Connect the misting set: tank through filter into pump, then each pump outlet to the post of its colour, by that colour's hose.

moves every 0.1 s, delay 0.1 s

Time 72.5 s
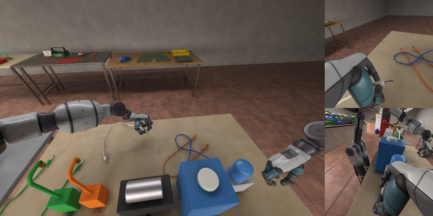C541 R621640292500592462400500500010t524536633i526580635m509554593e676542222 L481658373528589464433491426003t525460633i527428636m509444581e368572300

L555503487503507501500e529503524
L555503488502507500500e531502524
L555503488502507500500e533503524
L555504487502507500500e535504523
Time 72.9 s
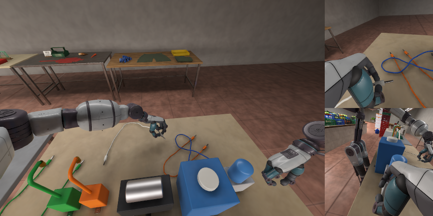C541 R621640292500592462400500500010t524536633i526580635m509554593e676542222 L504660368523591464426492433003t525460633i527428636m509444582e381574311

L555503486502507500500e537504522
L554503485501507500500e539505521
L554504484500508501500e542506520
L554504483499508502500e545507519
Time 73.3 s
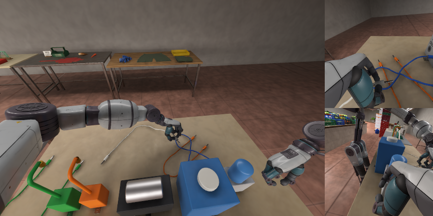C541 R621640292500592462400500500010t524536633i526580635m509554593e676542222 L528661362519591464419493442003t525460633i527428636m509444582e397575320

L554503482498509502500e548506517
L553504481497509502500e551507515
L553503480497509502500e553507513
L554503480498509503500e555507511
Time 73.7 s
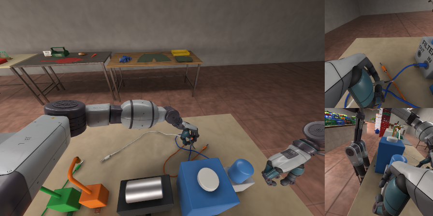C541 R621640292500592462400500500010t524536633i526580635m509554593e676542222 L551663354510591459412489453003t525460633i527428636m509444582e418578328

L554504480498509503500e557508508
L553504480498509503500e559507505
L551505480498509503500e557514499
L545506479498508503500t501496498i501503498m500500499e548526491
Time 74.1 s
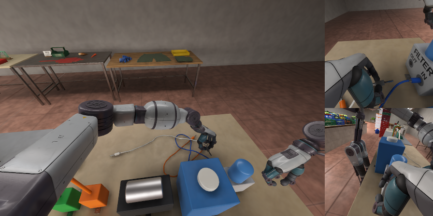C541 R621640292500592462400500500010t524536633i526580635m509554593e676542222 L574665345500589455407483466003t525460633i527428636m509444582e443582332

L536508478499506502500t501495498i501504498m500500498e537533487
L522508480500503501500t501496498i501503498e521529487
L510507483500501500500t500497499m500500498e508524489
L503504490i500502499m500501500e502514493
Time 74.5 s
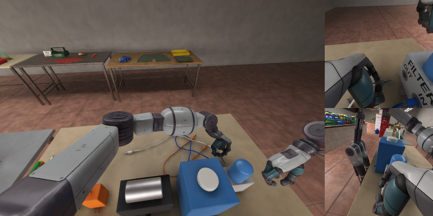C541 R621640292500592462400500500010t524536633i526580635m509554593e676542222 L589668336492588453405479476003t525459633i527428635m509444580e459594327

Lm500500501e500505498
L500500501m500500502
hold
hold
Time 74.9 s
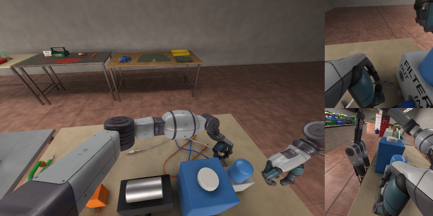C541 R622640292500592462400500500010t524536633i526580635m509554593e677542222 L590669333493588453405479476003t525459633i527428635m509445580e460597325

hold
L503498494500502500500e504507496
L507497488500503500500e507513493
L508497485501503501500e506510495
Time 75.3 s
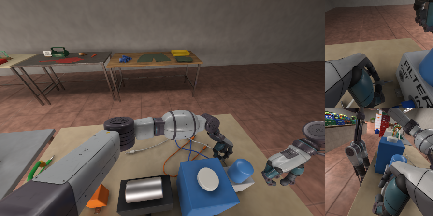C541 R621640292500592462400500500010t524536633i526580635m509554593e677542222 L591669333492588453405479477003t525459633i527428635m509445581e461599325

L506498485501502501500e504504498
L504498487e501501499
L502499489e500501499
Le499501500
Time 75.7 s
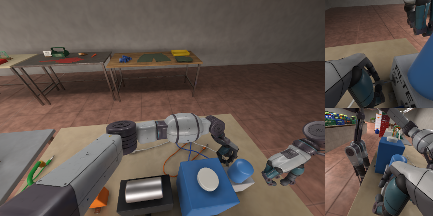C541 R621640292500592462400500500010t524536633i526580635m509554593e676542222 L593667327490588454405479479003t525459633i527428635m509445581e462601323

hold
L500500500
hold
L500500499t501496498i501504498m500500501
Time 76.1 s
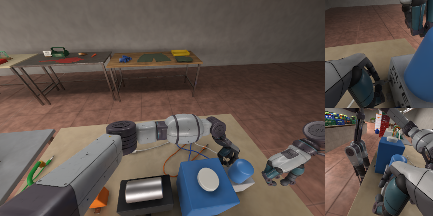C541 R621640292500592462400500500010t524536633i526580635m509554593e676542222 L594667325490588454404479479003t525459633i527428635m509445581e462601323

L501500496t501493497i501507497
L501500494t501489495i502510495m500501500
L501500494i502510495m500500498
L500500494t502487495i503512494
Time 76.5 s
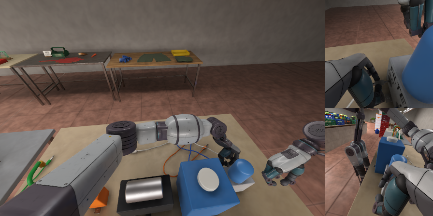C541 R621640292500592462400500500010t524536633i526580635m509554593e676542222 L594667323490588454405479479001t525458632i527429635m509445582e462601323

L500500493t503485494i503514493m500499498
L500500491t503483492i503517491
L499500489t503481491i502519489m500500499
L498500491t503479489i503521488e497508495
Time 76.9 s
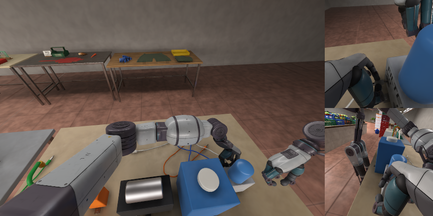C541 R621640292500592462400500500010t524536633i526580635m509554593e676542222 L594667321490588454405479479000t524457633i527429635m509444579e462602323

L500500490t505477487i505523486e499513493
L501499488t504478487e500512493
L502500486
L503500486
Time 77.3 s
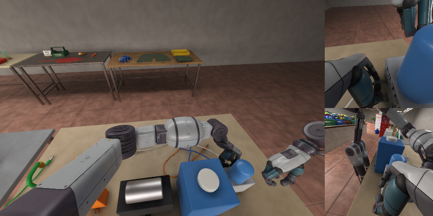C541 R621640292500592461400500500010t524536633i526580635m509554593e676542221 L594667320491588453405479479000t523456632i527428635m509444579e461605320

L503502484
L502503483
L500501486
L500501486
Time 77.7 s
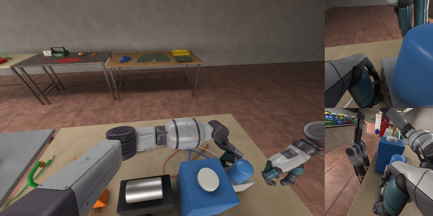C541 R621640292500592462400500500010t524536633i526580635m509554593e676542222 L594667318491588453405479479000t522456632i527428635m509444579e461606320

L500501486
hold
hold
L500501491
